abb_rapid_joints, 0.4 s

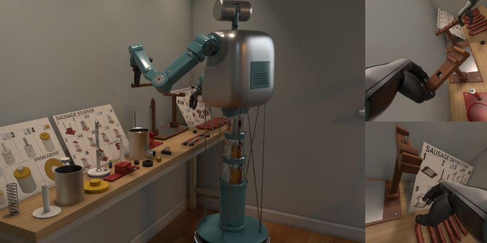R joints 58 29 -92 98 20 -75 109, 471 -104 964, 4 18 -98, 92 -39 -3, 40, tips 15 19 124, 22 75 125, 5 74 125. L joints 24 41 10 106 59 -99 -24, 442 386 1161, -1 6 -100, -83 56 4, 24, tips 15 -28 124, 21 -68 125, 4 -68 125. Torso joints 489. Base. Camera -1371 1664 1376, 73 -66 -20, -67 -74 0
T_ROB_R: MoveAbsJ [58.0,28.9,-92.2,97.8,19.9,-74.8,109.4], vmax, fine, tool0;
T_ROB_R: g_MoveTo 40.3;
T_ROB_R: Set_thumb [14.6,19.2,124.4];
T_ROB_R: Set_index [21.6,74.7,125.5];
T_ROB_R: Set_middle [4.6,74.3,125.4];
T_ROB_L: MoveAbsJ [23.9,40.7,10.2,106.4,59.0,-98.9,-24.1], vmax, fine, tool0;
T_ROB_L: g_MoveTo 24.5;
T_ROB_L: Set_thumb [15.5,-28.0,123.7];
T_ROB_L: Set_index [20.5,-67.5,125.1];
T_ROB_L: Set_middle [3.8,-67.5,124.9];
Set_torso [489.3];
Set_base [0.0,0.0,0.0];

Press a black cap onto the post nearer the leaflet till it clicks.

T_ROB_R: MoveAbsJ [53.9,27.4,-98.8,101.0,12.0,-74.0,104.9], vmax, fine, tool0;
T_ROB_R: Set_thumb [14.7,19.0,124.4];
T_ROB_R: Set_middle [4.6,74.3,125.3];
T_ROB_L: MoveAbsJ [33.7,37.8,-2.5,100.4,62.2,-97.9,-35.6], vmax, fine, tool0;
T_ROB_L: g_MoveTo 9.5;
T_ROB_L: Set_thumb [17.5,-49.9,116.7];
T_ROB_L: Set_index [20.9,-53.4,121.0];
T_ROB_L: Set_middle [4.2,-60.8,123.1];
Set_base [-0.1,0.1,0.0];
